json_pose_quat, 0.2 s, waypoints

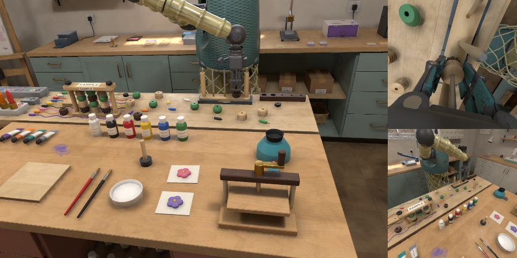R 557 1 926, 0 0 -100, -99 16 0, 39. Base. Camera 1854 -112 1467, -86 -7 -51, -4 100 -7
{"arm": {"position": [0.557, 0.001, 0.926], "rotation": [0.001, -0.650, 0.760, 0.000], "gripper": 0.039}, "base": [0.000, 0.000, 0.000]}

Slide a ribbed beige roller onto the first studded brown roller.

{"arm": {"position": [0.557, 0.000, 0.924], "rotation": [0.001, -0.650, 0.760, -0.003], "gripper": 0.058}}
